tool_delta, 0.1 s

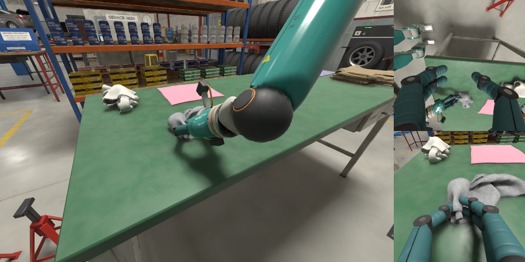R -25 202 351, -46 50 73, 84 -1 54, 6, tips 0 -15 147, 12 7 148, -12 9 148. L -315 53 176, 21 97 13, -52 0 85, 45, tips 0 32 145, 12 -30 146, -12 -31 146. Base. Head -32 31. Camera 1053, 0 52 85, 100 0 0

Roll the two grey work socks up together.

R500500500500500500494t500528485i500480489m500477489 L500500500500500500501t500501500i500500500m500500500 B500500500
